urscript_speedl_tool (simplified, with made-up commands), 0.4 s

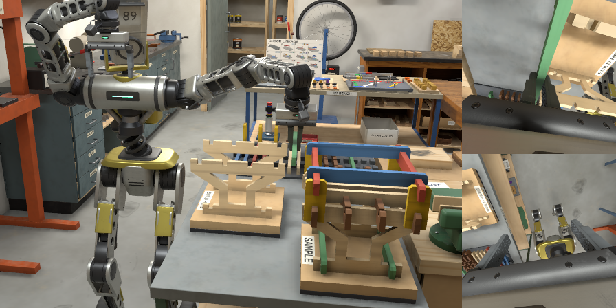R -356 256 1486, 0 100 0, -99 0 10, 110. L 185 434 1353, 3 98 20, -99 1 13, 11. Base. Camera 661, 0 32 95, 100 -1 0

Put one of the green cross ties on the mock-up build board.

right: speedl(in_tool([0.000, 0.000, 0.000, 0.00, 0.00, 0.00]), a=5)
right: rq_move(0)
left: speedl(in_tool([0.026, 0.002, 0.131, 0.01, 0.01, 0.01]), a=5)
left: rq_move(255)
set_base([0.000, 0.000, 0.000])
